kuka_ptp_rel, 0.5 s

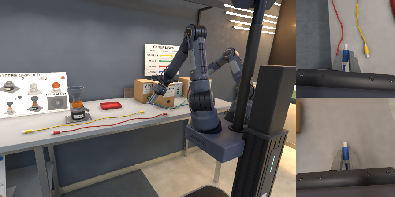R joints 1 44 7 92 -64 72 135, 504 -311 920, -4 -57 -82, -100 6 0, 14. L joints -50 25 -51 121 -49 51 117, 389 317 989, 9 57 -82, 99 -16 -1, 14. Torso joints 523. Base. Camera -521 820 1293, 85 -45 -26, -46 -89 3

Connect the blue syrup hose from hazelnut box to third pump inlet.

R: PTP_REL {A1 -1.74, A2 -16.95, A3 1.32, A4 18.15, A5 0.22, A6 -1.60, A7 -1.85}
R: GRIP(0.0)
L: PTP_REL {A1 -2.89, A2 -6.46, A3 -1.14, A4 5.72, A5 -9.81, A6 -4.70, A7 -4.50}
L: GRIP(0.5)
